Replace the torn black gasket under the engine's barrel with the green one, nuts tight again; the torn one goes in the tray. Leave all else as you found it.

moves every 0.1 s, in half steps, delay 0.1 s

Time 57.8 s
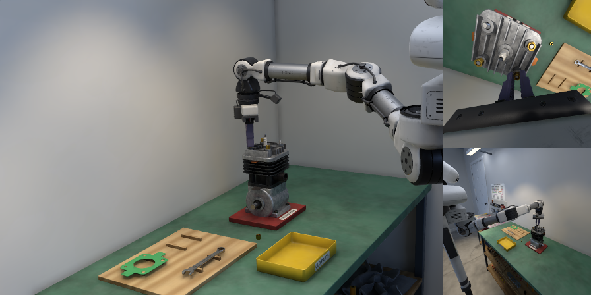C514 R516610686500600500502500400012e590558635

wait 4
R502502500
hold
hold
R502502500500452500500
R502502500500402500500
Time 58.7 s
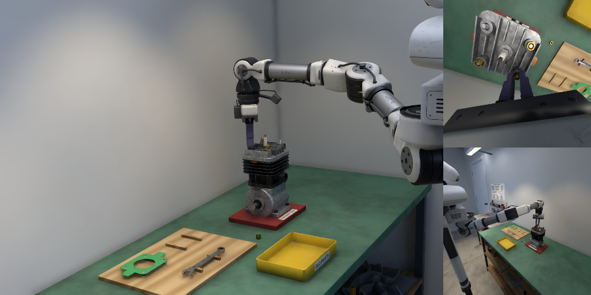C514 R516610686500600500506500400012e590558635

R502502500502380500500
R502502500502380500500
R502502500502380500500
R502502500500380500500
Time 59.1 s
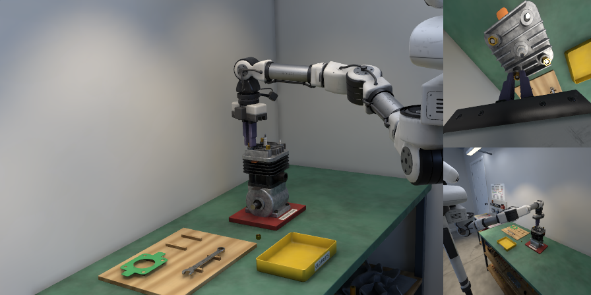C514 R516610686500600500579500438012e590560636

R502502500500380500500
R500502500502380500500
R500502500502380500500
R500502500502380500500
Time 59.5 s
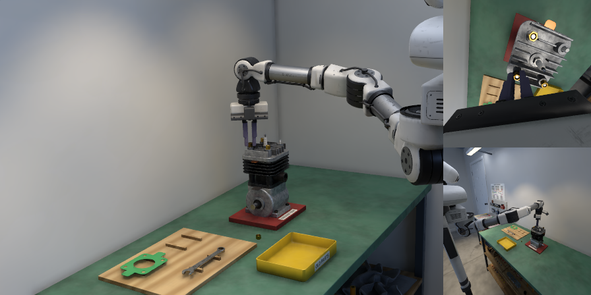C514 R516610686500600500598500520012e590562637

R500502500500380500500
R500502500500380500500
R500502500502380500500
R500502500502380500500
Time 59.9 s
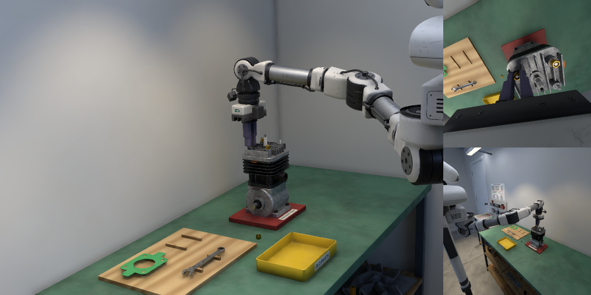C514 R516610686500600500547500588012e590564637

R500502500500380500500
R500502500500380500500
R500502500500380500500
R500500500500380500500
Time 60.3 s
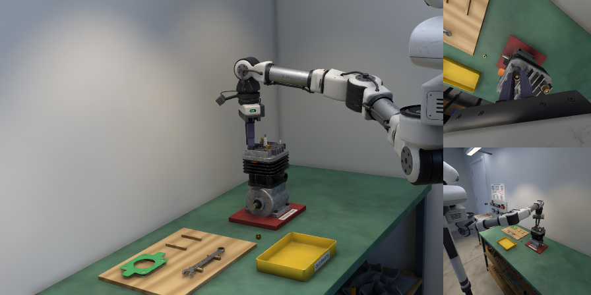C514 R516609686500600500462500593012e590566638

R500500498502380500500
R500500498502382500500
R500500498500382500500
R500500498500380500500
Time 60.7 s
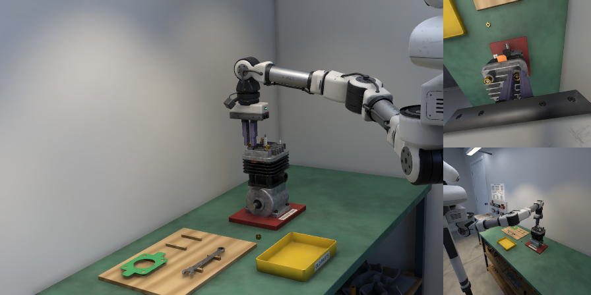C514 R516609686500600500405500531012e590567638

R500500498500380500500
R502500498500388500510
R502502498500428500508
hold
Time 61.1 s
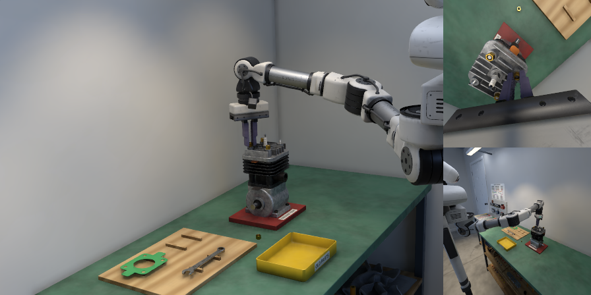C514 R516609686500600500412500452012e590568638

R502502498500496500500
R500500500500508500500
R498500502500548500500
R498500500500592500500
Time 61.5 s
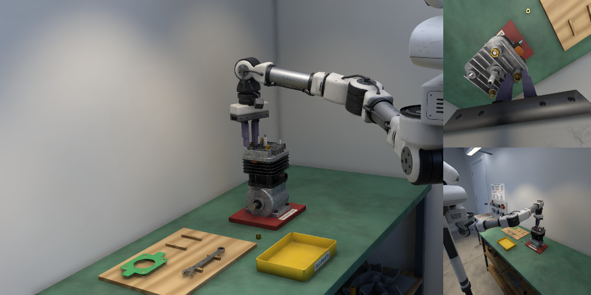C514 R516610686500600500412500453020e590568638

R500498500500616500500
R500498500500620500500
R500500500498620500500
R500502500498620500500
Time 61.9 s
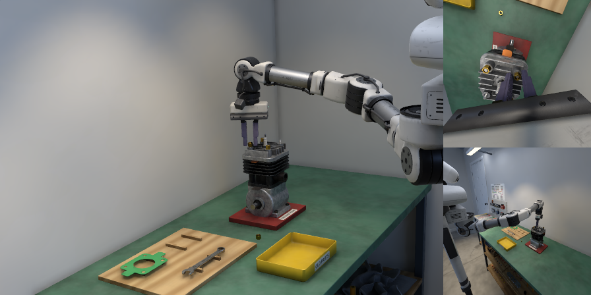C514 R516609686500600500406500533020e590567638

R500500500500620500500
R500498500500618500500
R500498500500618500500
R500500500500620500500
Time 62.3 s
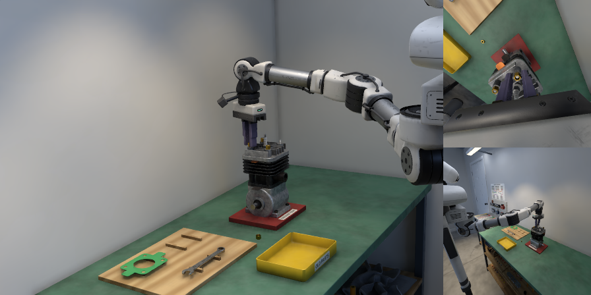C514 R516609686500600500464500593020e590565638

R500502500500620500500
R500500500500620500500
R500500500500620500500
R500500500500620500500
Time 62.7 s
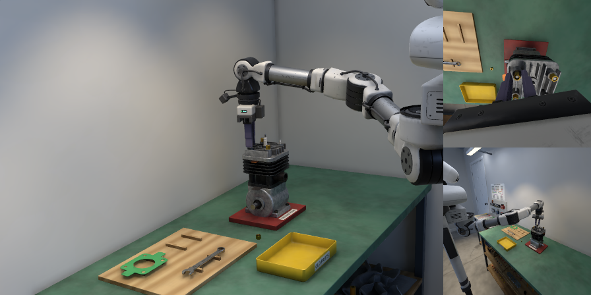C514 R516610686501600500549499587020e590564637

R500500500500620502500
R500500500500618502500
R500500500498618500500
R500500500498620500500
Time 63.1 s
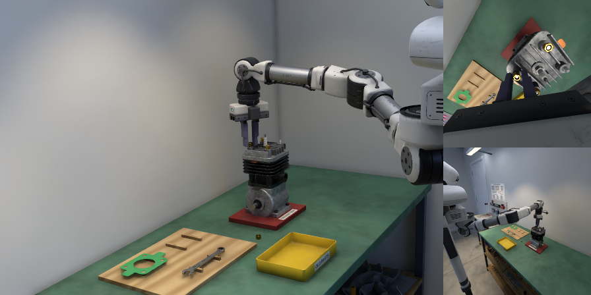C514 R516610686500600501598500519020e590562637

R500500500500620500500
R500500500500620500500
R500500500498620500500
R500500500498620500500
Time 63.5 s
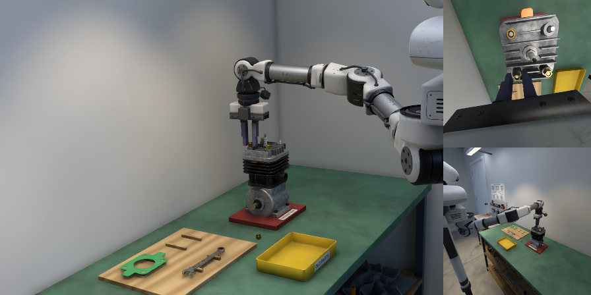C514 R516610686500600500577500437020e590560636

R500500500500618500500
R500500500500610500480
R500500500500572500500
R500500500
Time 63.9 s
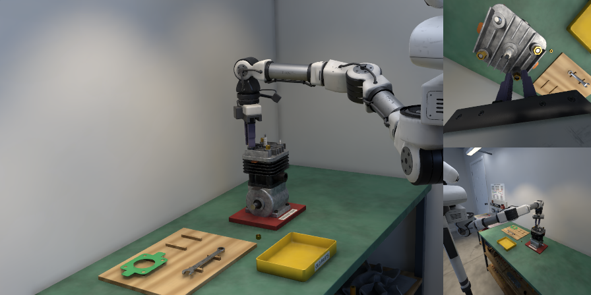C514 R516610686500600500508500400020e590558635

hold
hold
hold
hold
hold
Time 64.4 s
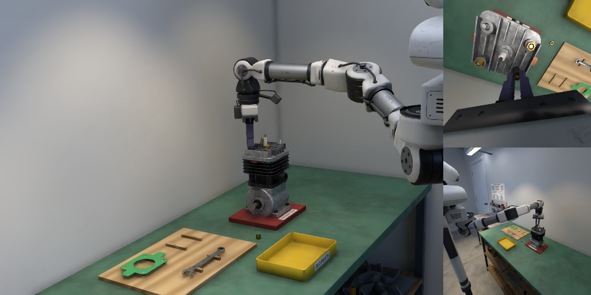C514 R516610686500600501503501400012e590558635

R500500500500452500500
R500500500500404500500
R500500500500382500500
R500500500500382500500
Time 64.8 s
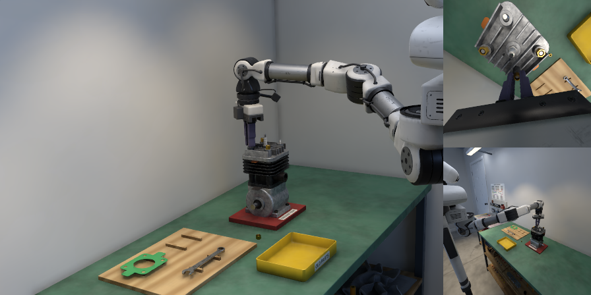C514 R516610686500600500555500417012e590559636

R500500500500382500500
R500500500500380500500
R500500500502380500500
R500500500502380500500
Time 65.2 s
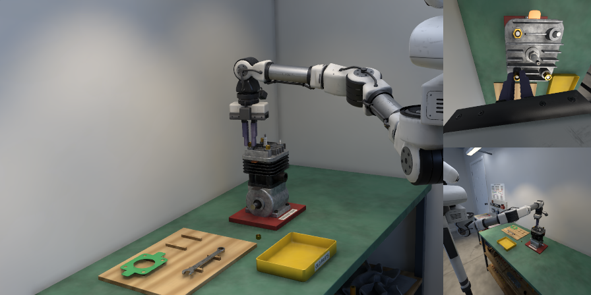C514 R516610686500600500599500488012e590562637

R500500500500380500500
R500500500500380500500
R500500500502380500500
R500500500500380500500
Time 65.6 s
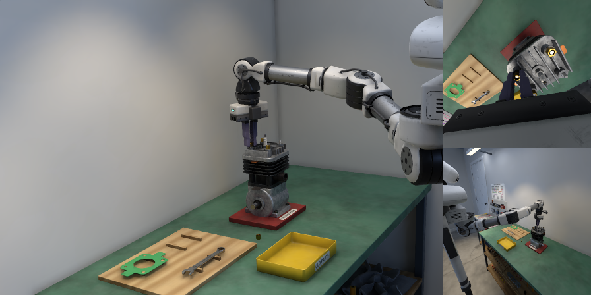C514 R516610686501600500573499569012e590563637

R500500500500382500500
R500500500500382500500
R500500500500380500500
R500498500500380500500
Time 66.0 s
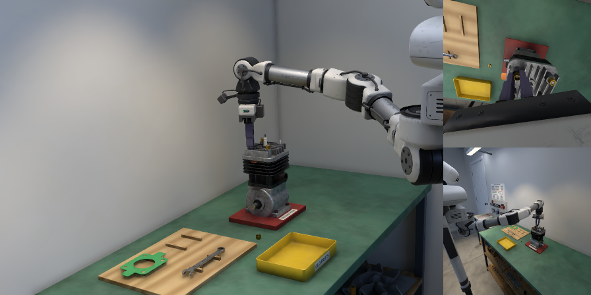C514 R516610686501600500494500600012e590565638

R500498500500380500500
R500498500502380502500
R500498500502380502500
R500498500500380500500
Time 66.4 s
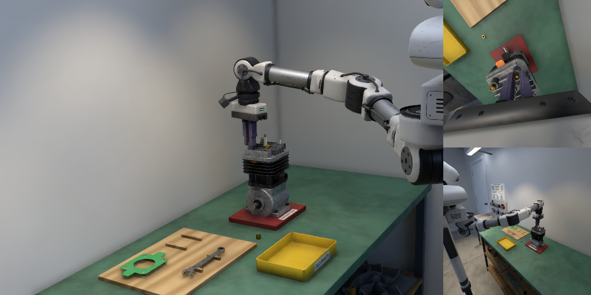C514 R516609686500600500420500560012e590566638

R500498500500380500500
R500498500502382500500
R500498500502382500500
R500500500500388500510
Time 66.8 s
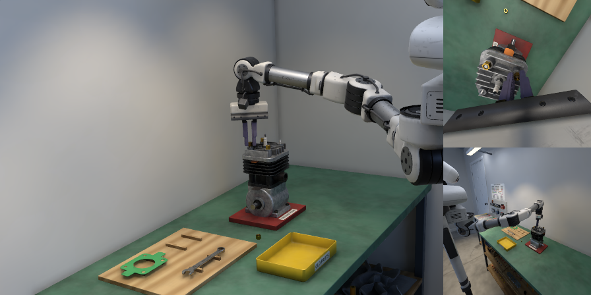C514 R516609686500600500403500477012e590568638

R500500500500428500508
hold
R500500500500496500500
hold
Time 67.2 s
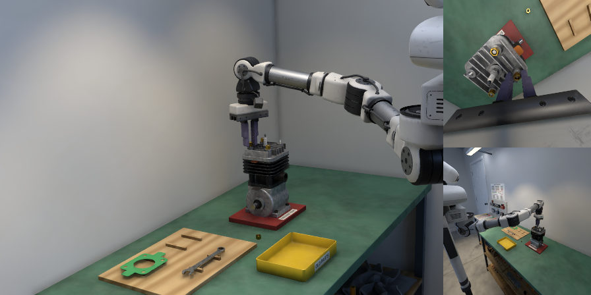C514 R516609686500600500415500448020e590568638

hold
R502500500500508500500
R502500500500548500500
R500500500500592500500
R500500500500616500500
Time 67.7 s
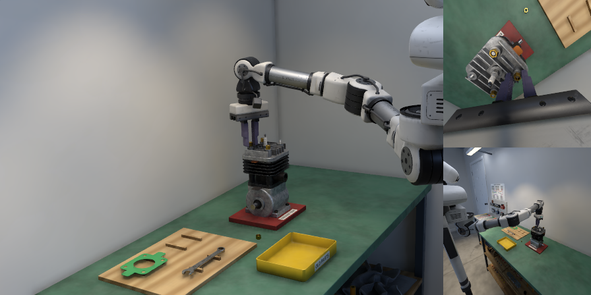C514 R516609686501600500405500469020e590567638

R500500500500620500500
R500500500500620500500
R498500500500618500500
R498500500500618500500
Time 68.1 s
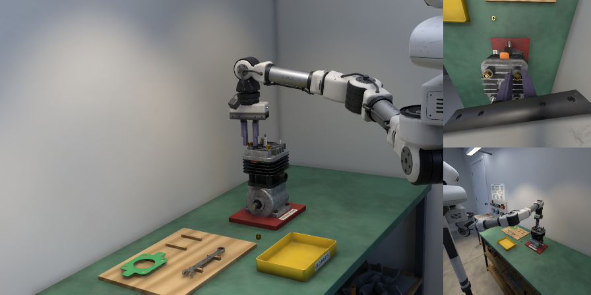C514 R516609686501600500415501553020e590566638

R500498500500620502500
R502498500500620502500
R502500500498620500500
R500502500498620500500
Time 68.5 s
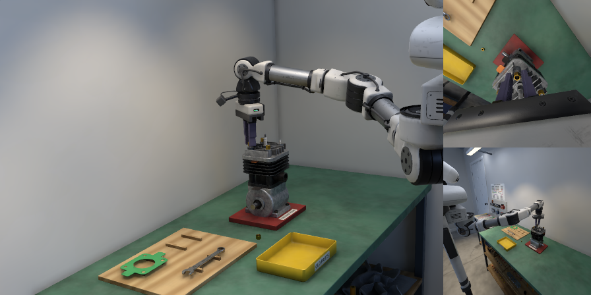C514 R516609686500600500485500599020e590565638

R498500498500620500500
R500500500500620500500
R500500500500618500500
R500500500500618500500
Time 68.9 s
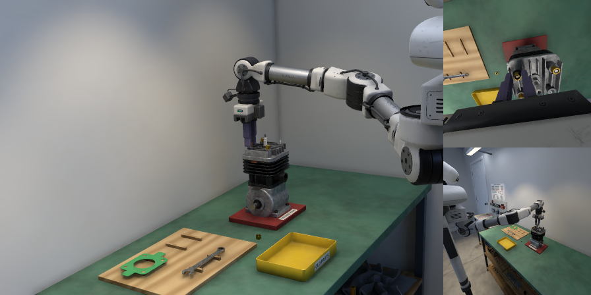C514 R516609686500600500567500575020e590563637

R500500500500620500500
R500500500500620500500
R500500500498620500500
R500500500498620500500
